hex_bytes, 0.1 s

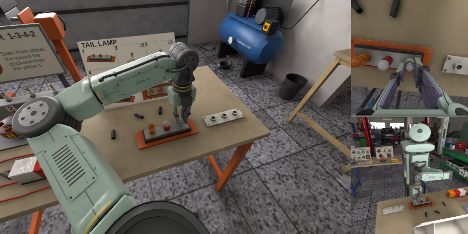R 21 445 410, 0 100 0, 90 0 44, 20. Base. Camera 1316, 0 73 68, 100 0 0

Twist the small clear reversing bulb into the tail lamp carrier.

8018007DC800800800A5E800800800
